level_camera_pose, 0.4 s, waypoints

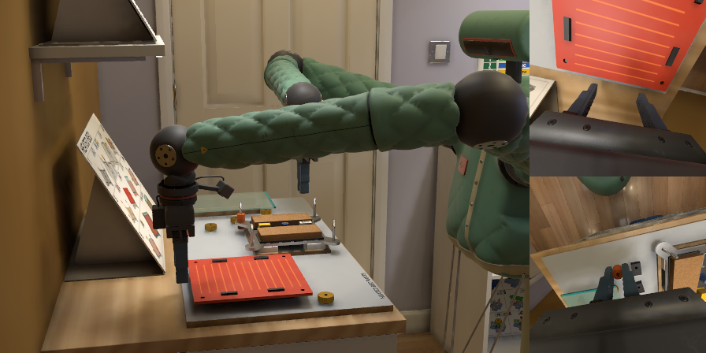R 87 414 1624, 0 100 1, 17 1 -99, 16. L -152 436 1152, 0 100 0, 16 0 -99, 70. Base. Camera 501, 0 23 97, 100 1 0
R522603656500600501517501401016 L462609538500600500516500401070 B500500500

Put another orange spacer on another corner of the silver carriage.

R527596637500600500517500401000
